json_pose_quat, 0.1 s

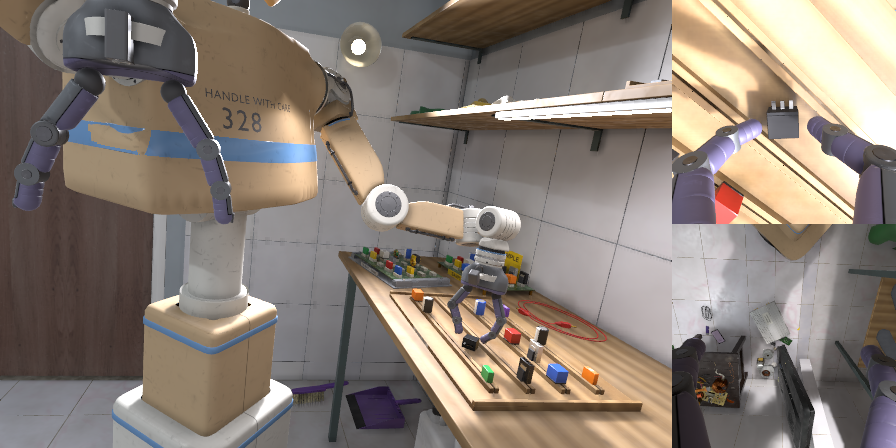R 241 -343 1139, 0 0 -100, 76 64 0, 126, tips 0 -74 146, 0 74 147. L 427 322 844, -2 -15 -99, -99 11 0, 38, tips 0 28 146, 0 -26 146. Base. Camera 546 -554 1204, -47 86 -19, 86 49 11
{"right": {"position": [0.241, -0.343, 1.139], "rotation": [0.001, 0.422, 0.907, 0.001], "gripper": 0.126, "thumb": [0.000, -0.074, 0.146], "index": [0.000, 0.074, 0.147]}, "left": {"position": [0.427, 0.322, 0.844], "rotation": [0.056, 0.666, -0.743, 0.047], "gripper": 0.038, "thumb": [0.000, 0.028, 0.146], "index": [0.000, -0.026, 0.146]}, "base": [0.000, 0.000, 0.000]}

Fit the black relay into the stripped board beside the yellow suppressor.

{"left": {"position": [0.427, 0.324, 0.844], "rotation": [0.109, 0.660, -0.737, 0.097], "index": [0.000, -0.027, 0.146]}}
